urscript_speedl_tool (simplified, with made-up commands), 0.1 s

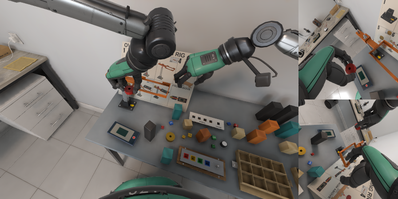R 146 300 324, -6 94 33, -99 -3 -10, 48, tips 15 16 124, 23 78 126, 6 79 125, -10 40 66, -21 40 59. L -65 284 279, 0 100 0, 88 0 -47, 26, tips 17 -25 124, 25 -65 126, 6 -66 125, -10 -43 56, -22 -42 51. Base. Head -5 46. Camera 564, 1 78 63, 100 -1 0

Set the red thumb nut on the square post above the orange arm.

right: speedl(in_tool([0.000, 0.000, 0.000, 0.00, 0.00, 0.00]), a=5)
right: rq_move(128)
right: set_thumb([0.000, 0.000, 0.000])
right: set_index([0.000, 0.000, 0.000])
right: set_middle([0.000, 0.000, 0.000])
right: set_ring([0.000, 0.000, 0.000])
right: set_little([0.000, 0.000, 0.000])
left: speedl(in_tool([0.167, -0.156, -0.085, -0.02, 0.01, -0.86]), a=5)
left: rq_move(225)
left: set_thumb([0.000, 0.000, 0.000])
left: set_index([0.000, 0.000, 0.000])
left: set_middle([0.000, 0.000, 0.000])
left: set_ring([0.000, 0.000, 0.000])
left: set_little([0.000, 0.000, 0.000])
set_base([0.000, 0.000, 0.00])
set_head([0.00, 0.00])
